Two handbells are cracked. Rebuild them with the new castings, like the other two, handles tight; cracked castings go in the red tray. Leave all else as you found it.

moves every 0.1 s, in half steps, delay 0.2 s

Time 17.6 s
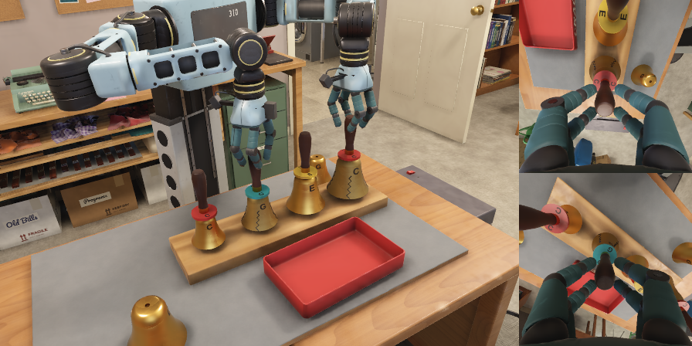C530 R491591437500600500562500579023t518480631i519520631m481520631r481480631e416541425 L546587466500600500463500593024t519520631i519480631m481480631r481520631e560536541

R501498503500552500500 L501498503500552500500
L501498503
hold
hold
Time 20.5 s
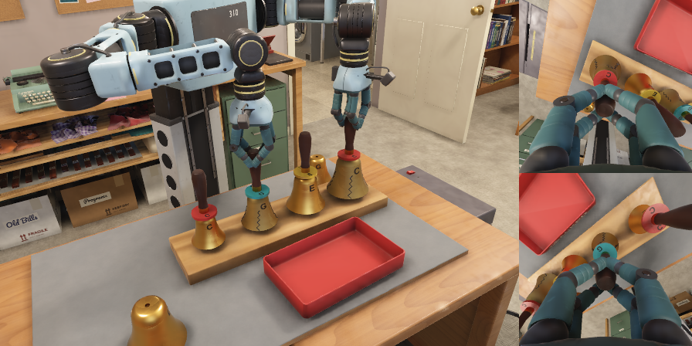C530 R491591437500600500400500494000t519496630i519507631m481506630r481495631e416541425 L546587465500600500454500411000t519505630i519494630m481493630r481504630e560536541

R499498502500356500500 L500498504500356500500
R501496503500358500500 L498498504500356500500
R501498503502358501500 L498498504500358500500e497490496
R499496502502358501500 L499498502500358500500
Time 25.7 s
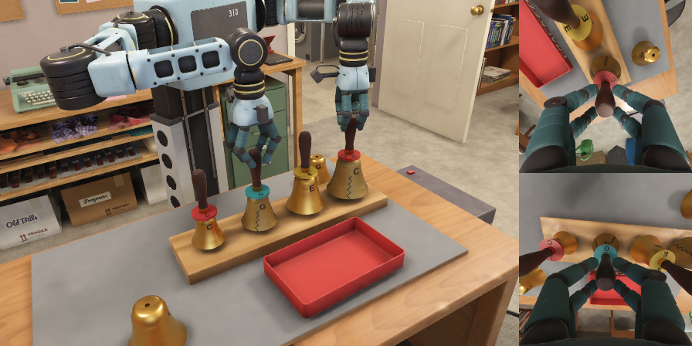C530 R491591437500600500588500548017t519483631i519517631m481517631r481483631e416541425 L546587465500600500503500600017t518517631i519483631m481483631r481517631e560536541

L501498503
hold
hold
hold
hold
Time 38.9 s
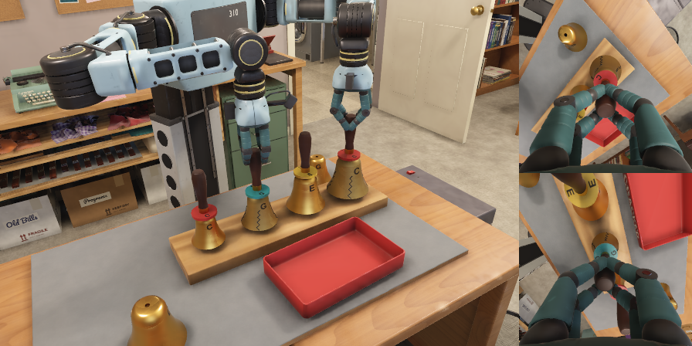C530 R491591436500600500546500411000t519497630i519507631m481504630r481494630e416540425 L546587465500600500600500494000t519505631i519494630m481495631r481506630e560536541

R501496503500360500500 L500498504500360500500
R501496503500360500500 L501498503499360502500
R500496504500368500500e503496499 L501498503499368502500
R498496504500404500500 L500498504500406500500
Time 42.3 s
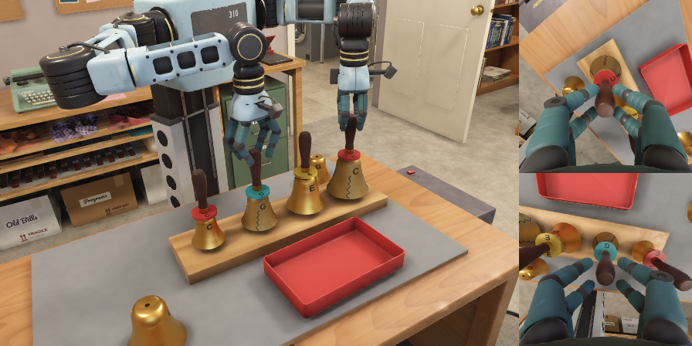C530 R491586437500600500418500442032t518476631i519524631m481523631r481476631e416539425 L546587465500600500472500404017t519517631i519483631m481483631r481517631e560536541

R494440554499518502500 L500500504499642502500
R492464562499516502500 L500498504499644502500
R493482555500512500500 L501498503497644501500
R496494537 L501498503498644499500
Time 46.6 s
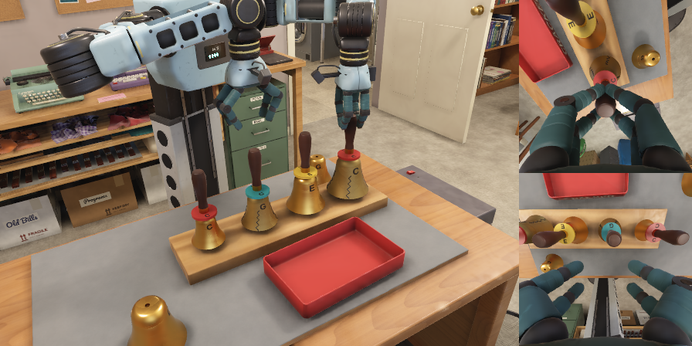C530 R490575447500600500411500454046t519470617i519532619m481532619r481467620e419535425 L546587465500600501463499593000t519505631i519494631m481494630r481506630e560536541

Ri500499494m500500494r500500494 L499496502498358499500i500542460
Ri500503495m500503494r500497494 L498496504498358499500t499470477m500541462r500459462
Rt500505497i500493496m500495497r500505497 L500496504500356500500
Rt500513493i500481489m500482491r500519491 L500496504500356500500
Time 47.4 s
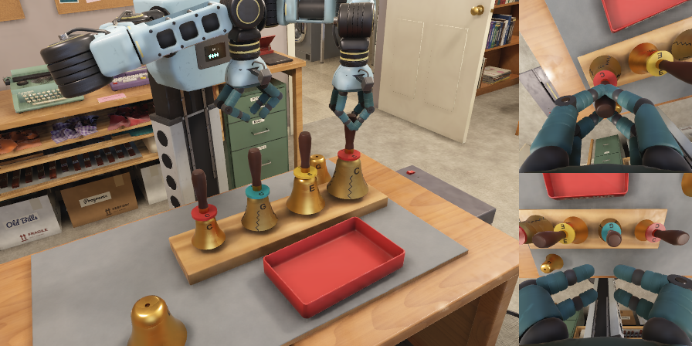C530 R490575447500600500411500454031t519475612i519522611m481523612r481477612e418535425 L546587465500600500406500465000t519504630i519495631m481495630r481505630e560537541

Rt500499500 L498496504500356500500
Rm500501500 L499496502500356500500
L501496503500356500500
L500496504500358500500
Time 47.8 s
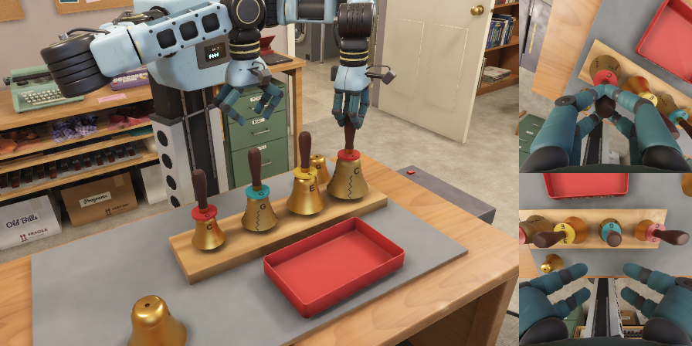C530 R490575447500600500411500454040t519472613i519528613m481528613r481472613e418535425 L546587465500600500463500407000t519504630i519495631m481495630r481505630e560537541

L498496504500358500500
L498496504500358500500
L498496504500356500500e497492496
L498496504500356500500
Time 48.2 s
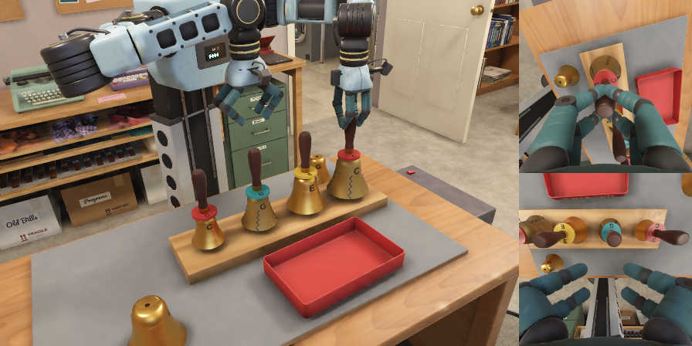C530 R490575447500600500411500454040t519472613i519528613m481528613r481472613e418535425 L546587465500600500543500410000t519504630i519495631m481495630r481505630e560537541

L499496502500356500500
L501498503502356501500
L501500503499356502500
L501500503500358500500
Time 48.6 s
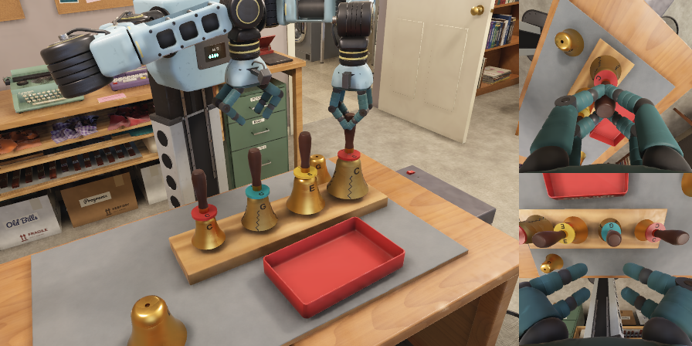C530 R490575447500600500411500454040t519472613i519528613m481528613r481472613e419535425 L546586465500600500598500481000t519504630i519495631m481496630r481505630e560536541

L498498504500358500500
L498498504500358500500
L498498504500356500500
L501496503500382500500
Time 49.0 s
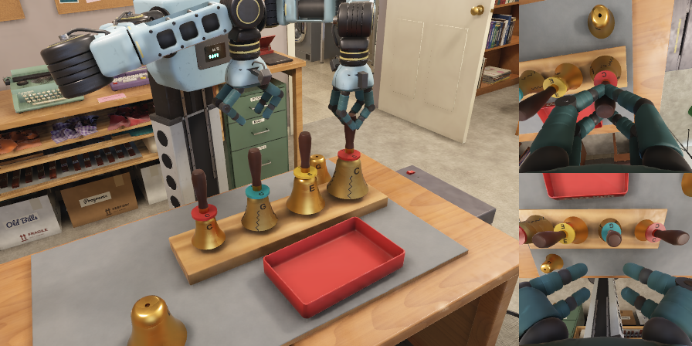C530 R490575447500600500411500454040t519472613i519528613m481528613r481472613e419535425 L546586465500600500586500551000t519504630i519495631m481496630r481505630e560536541

L501494503500426500500
L501490503
L498486504
L498486504
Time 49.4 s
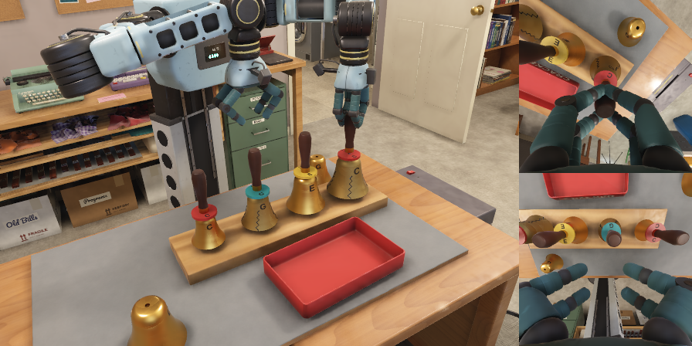C530 R490575447500600500411500454040t519472613i519528613m481528613r481472613e419535425 L547586465500600500549500587000t519504630i519495631m481496630r481505630e560535541

L498490504
hold
hold
hold
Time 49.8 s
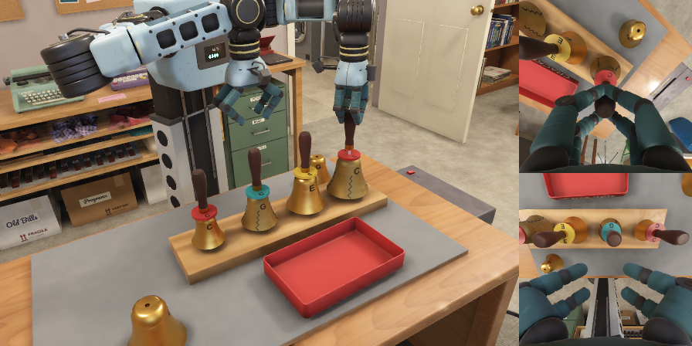C530 R490575447500600500411500454040t519472613i519528613m481528613r481472613e419535425 L546584465500600500548500588000t519504630i519495631m481496630r481505630e560534541

R511502508 L501486507
R527504512 L503474515
R552508521 L510472540499502502500
R573510528 L521478570499504502500
R596514538 L530490600500508500500
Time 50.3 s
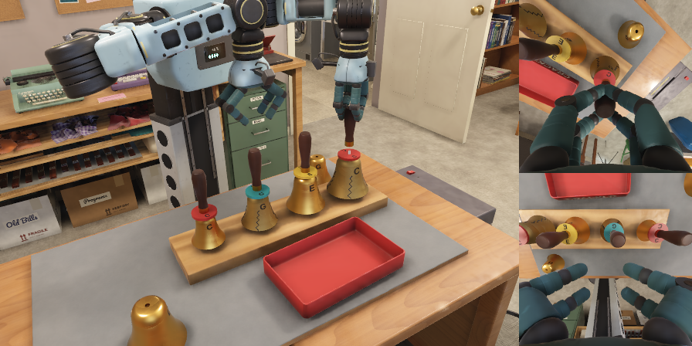C530 R494576448500600500411500454040t519472613i519528613m481528613r481472613e423536425 L547581467500600500548500587000t519504630i519495631m481496630r481505630e561533543

R613516543 L537500622500510500500
R623518546e627498530 L537508634500510500500
R627520548e624496539 L536510640502510501500
R625528547 L538510641502510501500
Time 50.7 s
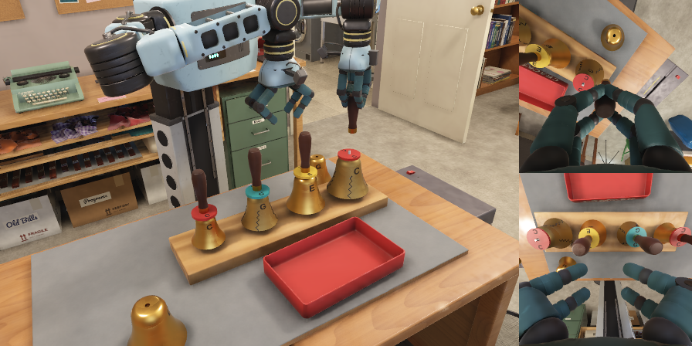C530 R511578454499600500411499454040t519472613i519528613m481528613r481472613e442536427 L553581485500600499553501585000t519504630i519495631m481496630r481505630e569534560

R621538545 L537510638502512501500
R611558539 L534508627502510501500
R595578535 L529508611503510499500
R578586528 L520506586
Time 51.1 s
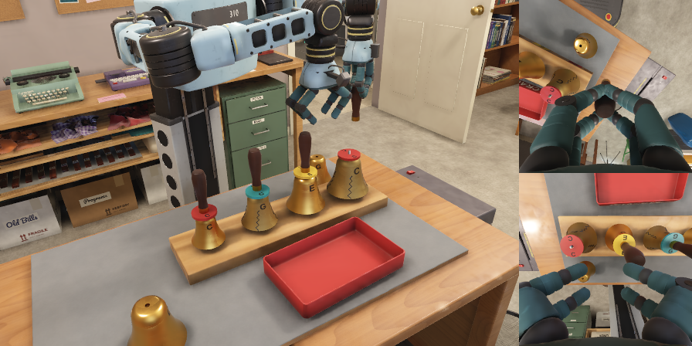C530 R532585461499600500411499454040t519472613i519528613m481528613r481472613e461537435 L559582508500600499558501582000t519504630i519495631m481496630r481505630e572536583

R561580521499500497500 L513504561503506499500
R544564515 L506502535
R531546510
R517528507 L499498506502500501500
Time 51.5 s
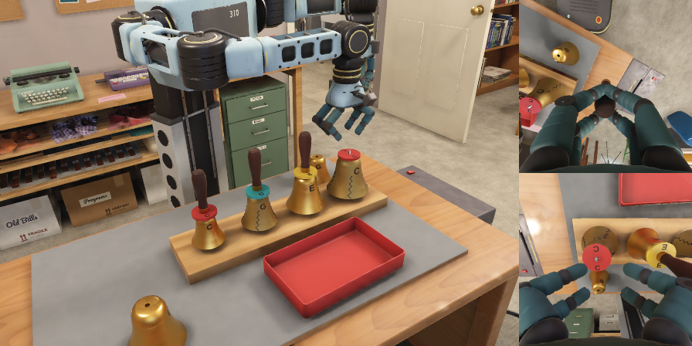C530 R544598465499600500411499454040t519472613i519528613m481528613r481472613e471542444 L563583520500600499561500580000t519504630i519495631m481496630r481505630e571537595

hold
L497498501
hold
hold
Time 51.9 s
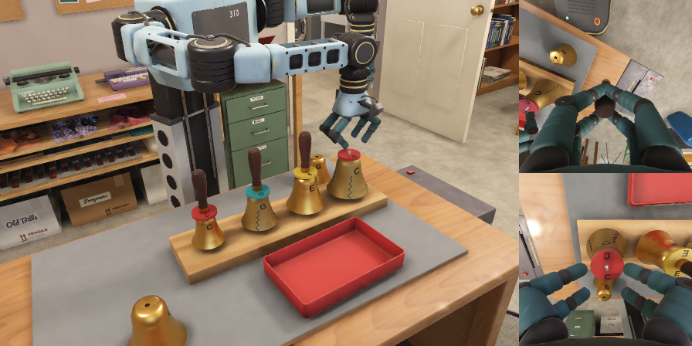C530 R547601466500600500411500454040t519472613i519528613m481528613r481472613e473544446 L563583520500600500561500580000t519504630i519495631m481496630r481505630e571537596

hold
hold
R495498497 L495498497
hold
R495498497 L495498497
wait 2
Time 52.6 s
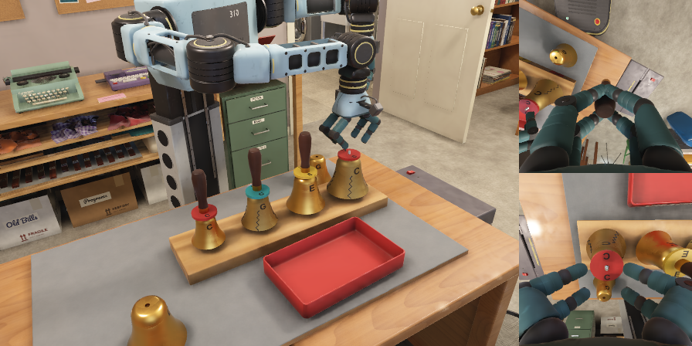C530 R547601465500600500411500454040t519472613i519528613m481528613r481472613e473544445 L563583520500600500561500580000t519504630i519495631m481496630r481505630e571537596

hold
R496508498
R496516495
R497528494
R496536495
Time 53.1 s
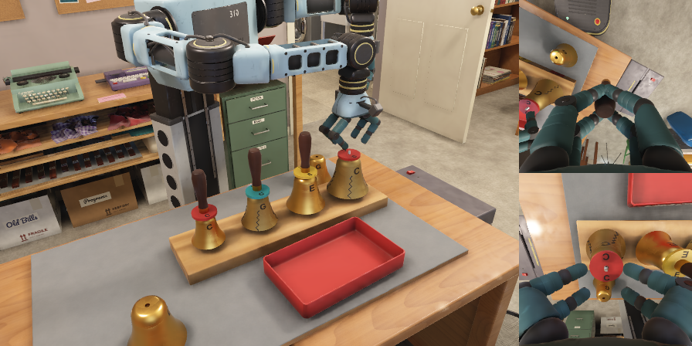C530 R546603465500600500411500454040t519472613i519528613m481528613r481472613e473544445 L563583520500600500561500580000t519504630i519495631m481496630r481505630e571537596

R496536498
R496530500
R497518501
hold
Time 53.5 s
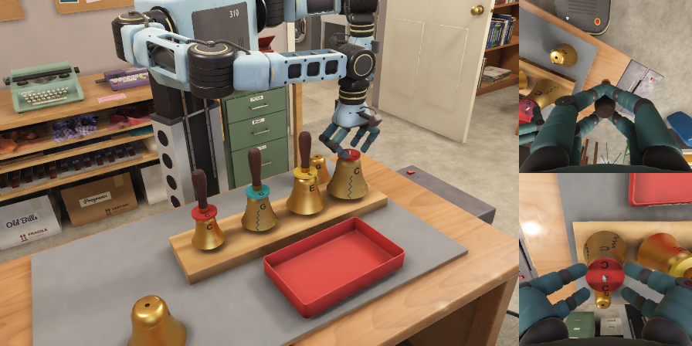C530 R546608464500600500411500454040t519472613i519528613m481528613r481472613e473547446 L563583520500600500561500580000t519504630i519495631m481496630r481505630e571537596

hold
hold
Rt500503497i500498497m500498497r500502497
hold
Ri500498497r500502497
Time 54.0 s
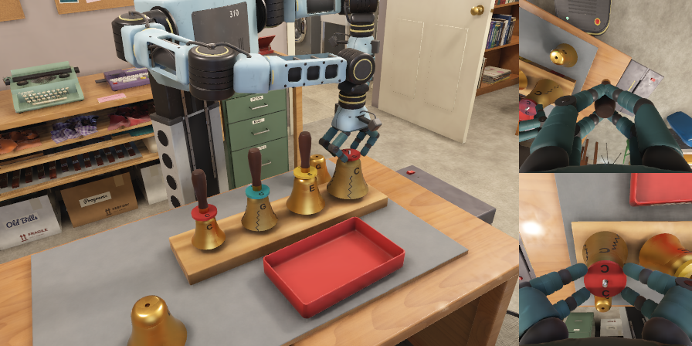C530 R546610464500600500411500454039t519472612i519528613m481528613r481472613e473548446 L563583520500600500561500580000t519504630i519495631m481496630r481505630e571537596

Rt500503498i500497498m500497498r500503498
Rt500504499i500496499m500497499r500504499
Ri500496499m500496499r500504499
Rt500499500i500498500r500504500
Rt500501499i500499499m500499499r500501499
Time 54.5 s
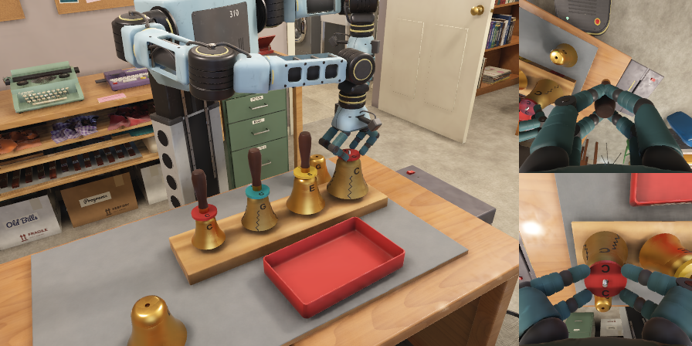C530 R547609464500600500411500454031t519477609i519524610m481525610r481476610e473548446 L563583520500600500561500580000t519504630i519495631m481496630r481505630e571537596

Rt500504498i500495497m500496497r500505497
Rt500506498i500494497m500495497
R496498498i500494497r500506497
R496486498t500505498i500493497m500493497r500507497
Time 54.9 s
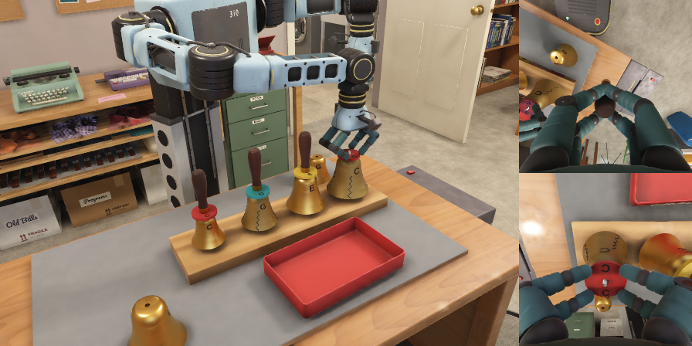C530 R546609464500600500411500454029t519478609i519523609m481524609r481477609e473548446 L563583520500600500561500580000t519504630i519495631m481496630r481505630e571537596

R495472502i500492496m500493496
R487452511
R472446526
R448470549
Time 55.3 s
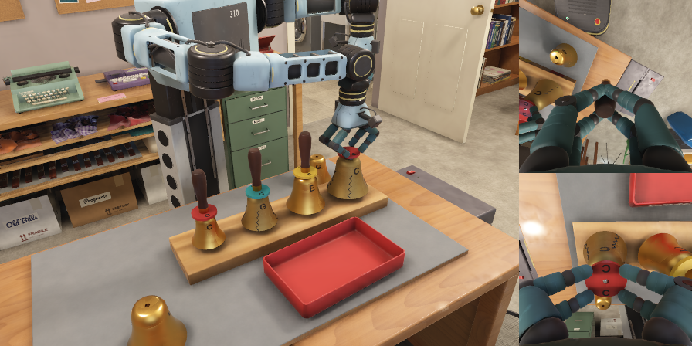C530 R546606465500600500411500454029t519478609i519523609m481524609r481477609e472546445 L563583520500600500561500580000t519504630i519495631m481496630r481505630e571537596

R426506567
R411544573
R405568567
R399582557
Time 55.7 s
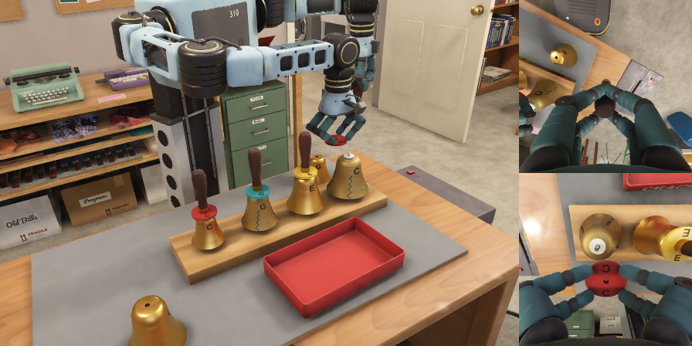C530 R536605474501600499411500454029t519478609i519523609m481524609r481477609e468546441 L563583520500600500561500580000t519504630i519495631m481496630r481505630e571537596

R397586549502502501500
R393588538
R391588530
R389588520
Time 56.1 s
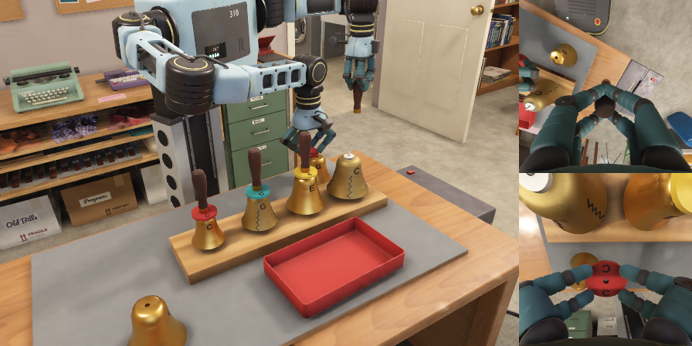C530 R517621484500600500411500455029t519478609i519523609m481524609r481477609e460553437 L563583520500600500561500580000t519504630i519495631m481496630r481505630e571537596

R391586512
R405582503
R425576500
R451562499
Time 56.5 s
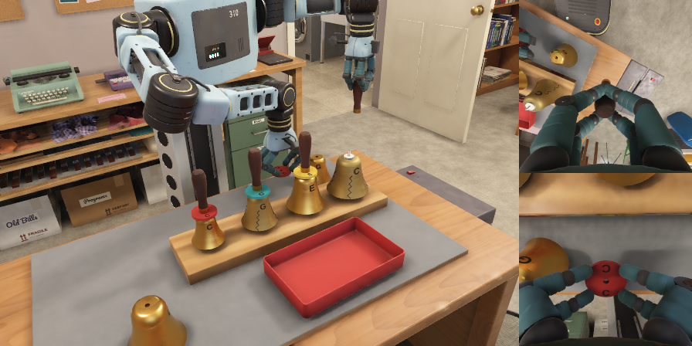C530 R500635486500600500411500455029t519478609i519523609m481524609r481477609e450559434 L562583520500600500561500580000t519504630i519495631m481496630r481505630e571537596

R473548499
R488528501
hold
hold
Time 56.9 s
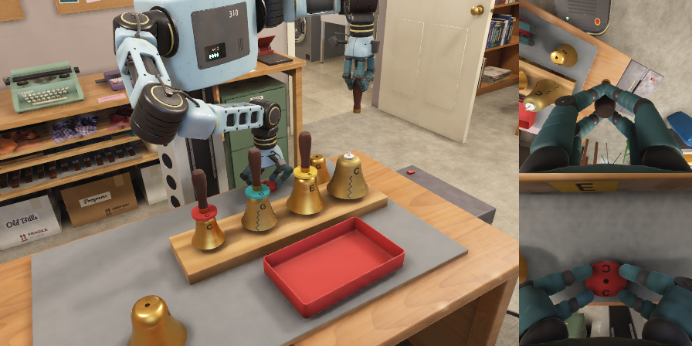C530 R496643485500600500411500455029t519478609i519523609m481524609r481477609e446563433 L563583520500600500561500580000t519504630i519495631m481496630r481505630e571537595

R497500501
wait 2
R498498499t500503498i500496498m500496498r500503498
R498494499t500501500i500500501m500500501r500500499
R498482499t500498500i500502500m500502500r500498500
R497468501t500496501i500503501m500503502r500497501
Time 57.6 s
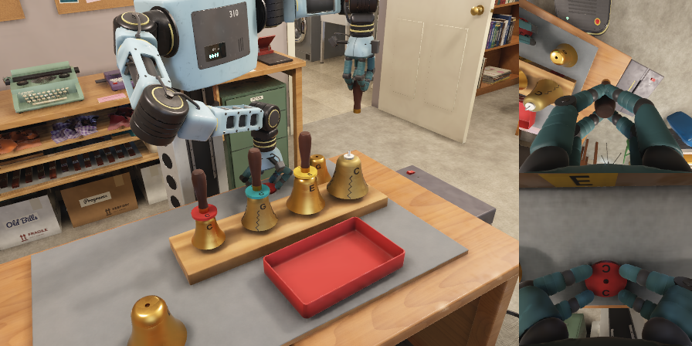C530 R496643486500600500411500455029t519478609i519523609m481524609r481477609e446563433 L563583520500600500561500580000t519504630i519495631m481496630r481505630e571537595

R499446502t500491506i500509506m500509507r500492506
R502424501t500482516i500514515m500514515r500486515
R522406501t500485515m500512513r500488514
R546398502i500511511m500510510r500488512
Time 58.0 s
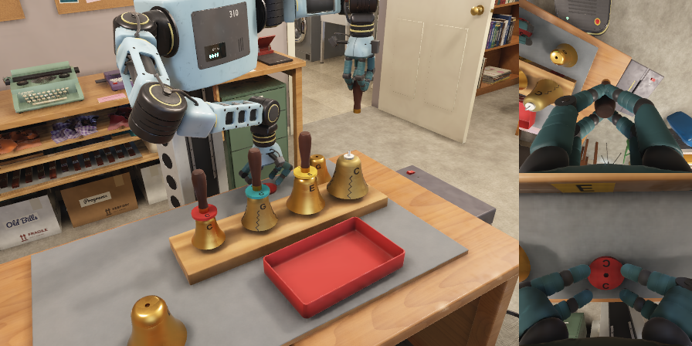C530 R496637486500600500411500455039t519472612i519528612m481529613r481473612e446560432 L563583520500600500561500580000t519504630i519495631m481496630r481505630e571537595

R574400501
R592406497t500499501
R602410491
R604414483
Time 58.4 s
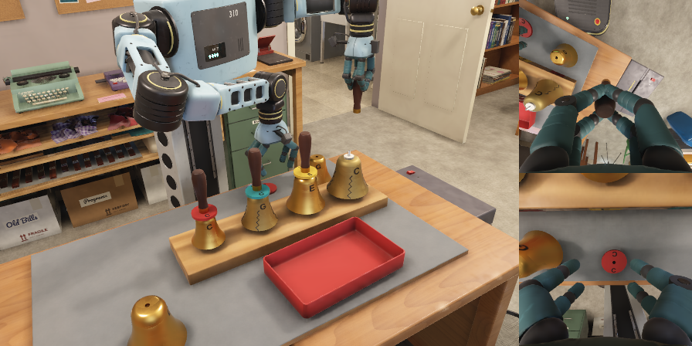C530 R507619485500600500411500455066t519459625i519541626m481541625r481459626e453553433 L563583520500600500561500580000t519504630i519495631m481496630r481505630e571537595

R602414475
R599416464
R598422453
R598434439
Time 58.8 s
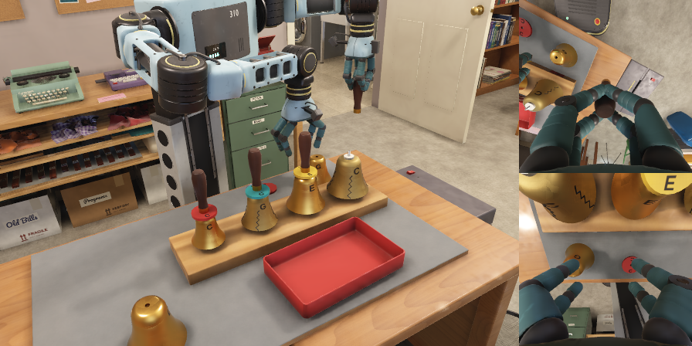C530 R525604481499600500411499455066t519459626i519542626m481541626r481459626e463547437 L563583520500600500561500580000t519504630i519495631m481496630r481505630e571537595

R596460427
R589490419
R566542433
R537584456
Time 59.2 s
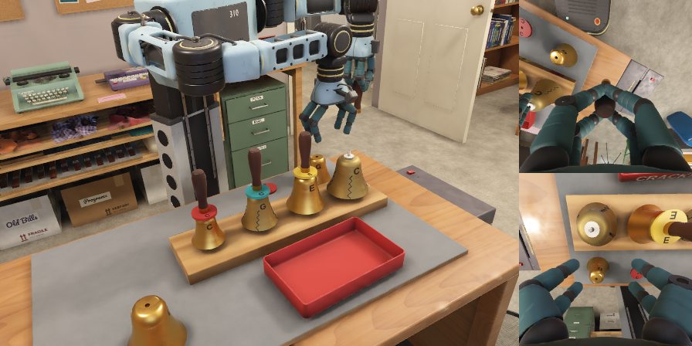C530 R539596472499600501411499455066t519459626i519542626m481541626r481459626e470542443 L563583520500600500561500580000t519504630i519495631m481496630r481505630e571537596

R514606478
R502604492
R497586496
R496562500
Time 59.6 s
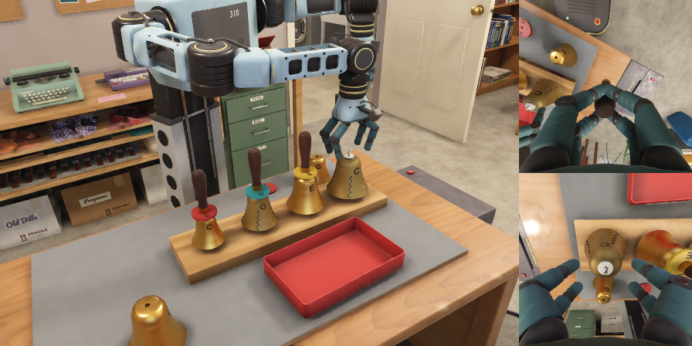C530 R547608465499600501411499455066t519459626i519541626m481541626r481459626e473548446 L563583520500600500561500580000t519504630i519495631m481496630r481505630e571537596

R496536500
hold
hold
hold
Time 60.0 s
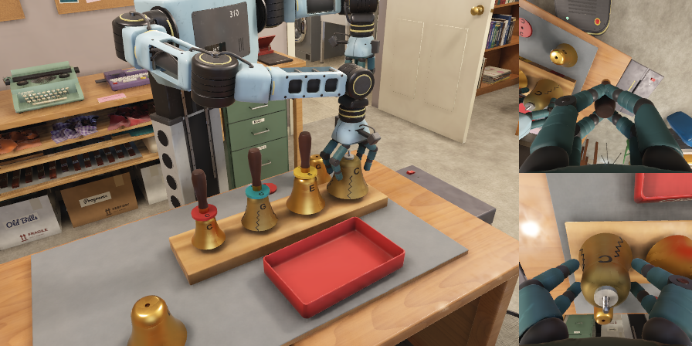C530 R547619464500600500411500455066t519459626i519541626m481541626r481459626e473552447 L563583520500600500561500580000t519504630i519495631m481496630r481505630e571537596

hold
Rt500504495i500494492m500494492r500506492
Rt500506492
Rt500506492i500494492m500494492r500505492
Rt500506494i500494494m500494494r500505494
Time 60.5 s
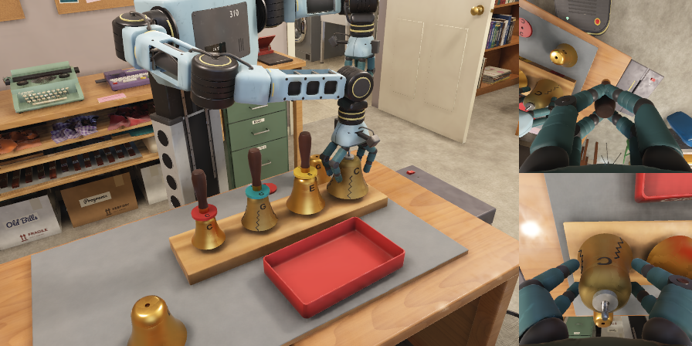C530 R547619464500600500411500455062t519461623i519539623m481538623r481461623e473552447 L563583520500600500561500580000t519504630i519495631m481496630r481505630e571537596

Rt500507494i500493494m500493494r500507494
Rt500499500i500494495m500496497r500507495
Rt500502500i500497500m500497500r500503500
Rt500506499i500491499m500490498r500509499
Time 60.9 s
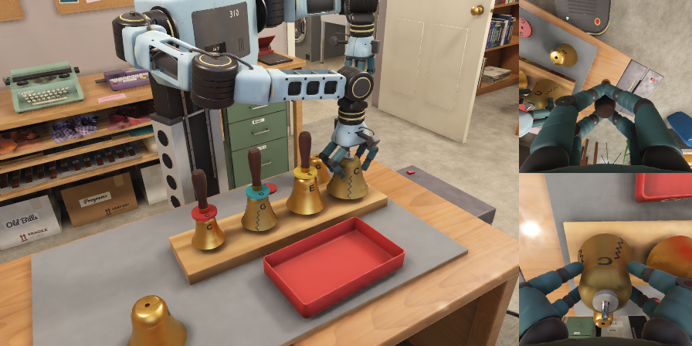C530 R547619464500600500411500455049t519468616i519533616m481533616r481467616e473552447 L563583520500600500561500580000t519504630i519495631m481496630r481505630e571537596

Rt500512496i500485496m500484495r500516496
Rt500512496i500483494m500482494r500518494
R497496501
R497486501
R498470499
R498446499
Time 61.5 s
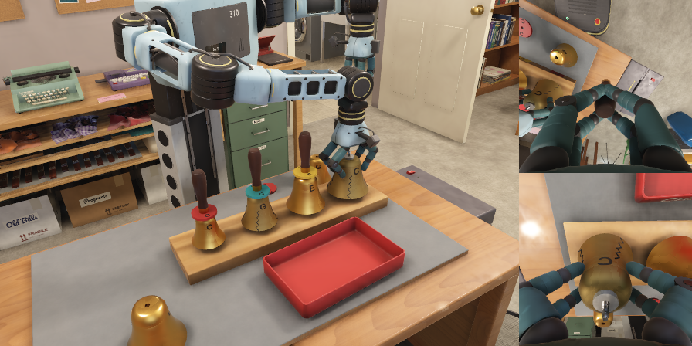C530 R547619464500600500411500455047t519468616i519532616m481532616r481468617e473552447 L563583520500600500561500580000t519504630i519495631m481496630r481505630e571537596

R496422500
R497396501
R496378498
R496370491
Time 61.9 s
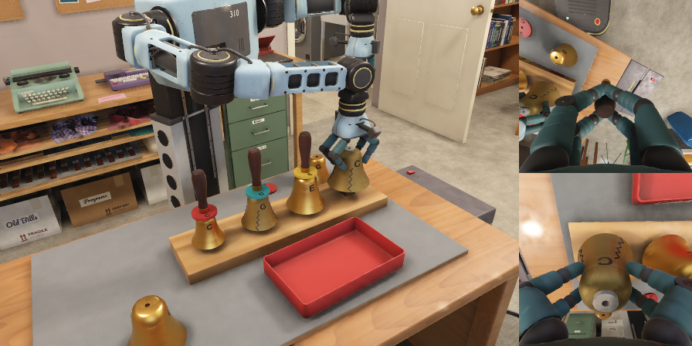C530 R547608464500600500411500455047t519468616i519532616m481532616r481468617e472547445 L563583520500600500561500580000t519504630i519495631m481496630r481505630e571537596

R494376477
R490410442
R486454408
R478498384
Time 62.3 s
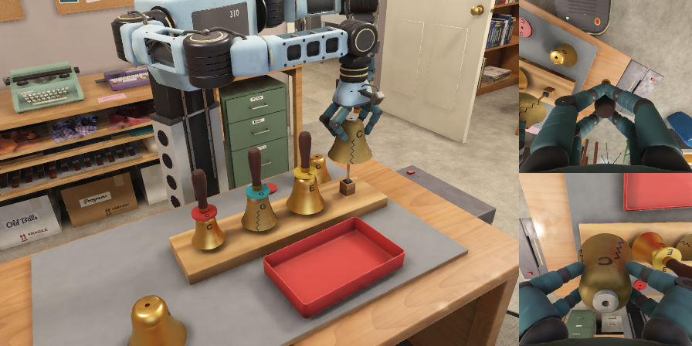C530 R546590462500600500411500455047t519468616i519532616m481532616r481468617e472538444 L563583520500600500561500580000t519504630i519495631m481496630r481505630e571537596

R473528377
R465546379
R459550382
R451552388
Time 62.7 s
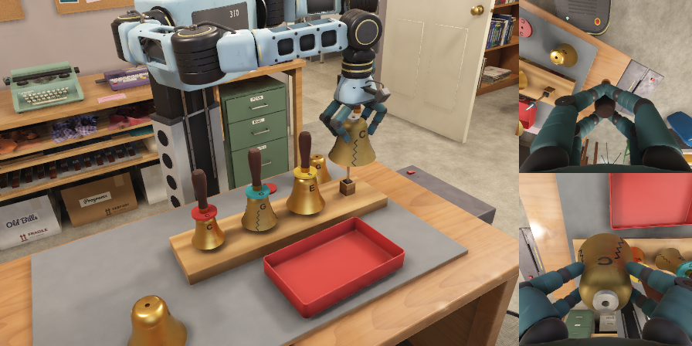C530 R543590443500600500411500455047t519468616i519532616m481532616r481468617e466539439 L563583520500600500561500580000t519504630i519495631m481496630r481505630e571537596

R446554389
R440554393
R433554396
R429554400
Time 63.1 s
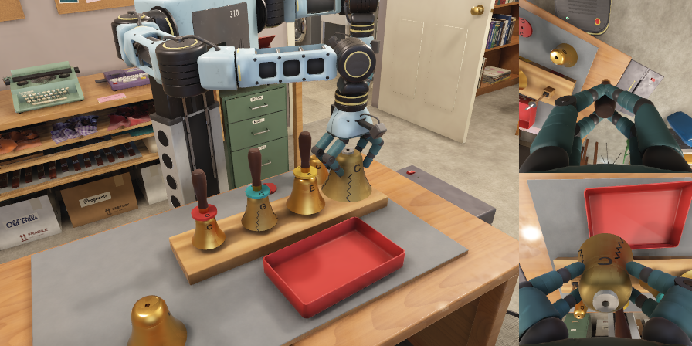C530 R536599424500600500411500455047t519468616i519532616m481532616r481468617e459543434 L563583520500600500561500580000t519504630i519495631m481496630r481505630e571537596

R425552407
R429548421
R436542434
R450534453
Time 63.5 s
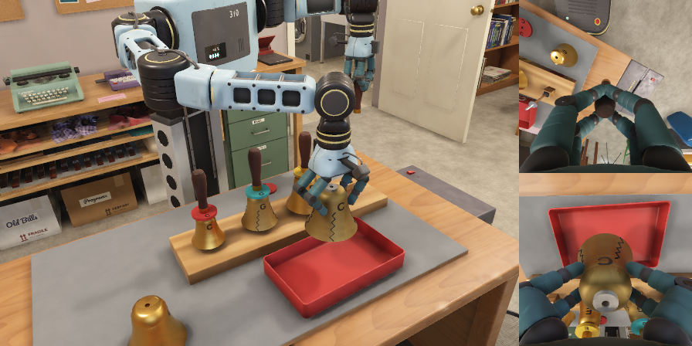C530 R524609408500600500411500455047t519468616i519532616m481532616r481468617e450547430 L563583520500600500561500580000t519504630i519495631m481496630r481505630e571537596

R464526469 L499500502
R479514484
hold
hold
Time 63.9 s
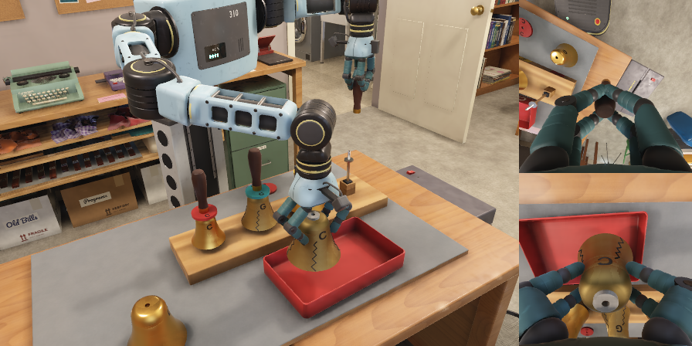C530 R516615399500600500411500455047t519468616i519532616m481532616r481468617e446549429 L562583520500600500561500580000t519504630i519495631m481496630r481505630e571537596

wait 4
R500496504
hold
hold
hold
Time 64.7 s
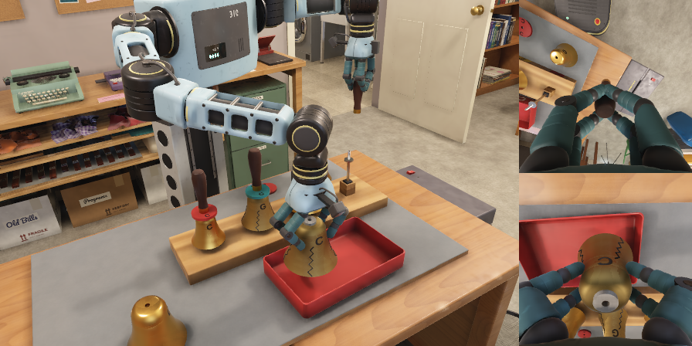C530 R516616399500600500411500455047t519468616i519532616m481532616r481468617e446549429 L563583520500600500561500580000t519504630i519495631m481496630r481505630e571537596

R498502499
R500512496
R500530496
R500542500
